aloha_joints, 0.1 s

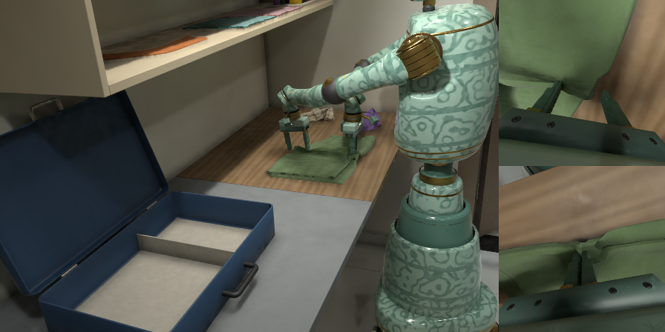R joints 66 14 -98 109 91 -105 134, 305 -1 44, -1 0 -100, 4 100 0, 4. L joints 68 -13 -67 28 89 -102 -27, 531 -14 35, -14 -1 -99, 98 -13 -13, 70. Torso joints 347. Base. Camera -102 1703 748, 41 -82 -39, -91 -41 -9
[1.194, -0.223, -1.177, 0.494, 1.557, -1.777, -0.472, 0.63, 1.147, 0.240, -1.702, 1.909, 1.581, -1.835, 2.342, 0.03, 0.347, 0.000, 0.000, 0.000]

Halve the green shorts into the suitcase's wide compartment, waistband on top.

[1.192, -0.274, -1.182, 0.367, 1.518, -1.690, -0.567, 0.63, 1.147, 0.239, -1.702, 1.908, 1.581, -1.835, 2.342, 0.00, 0.347, 0.000, 0.000, 0.000]
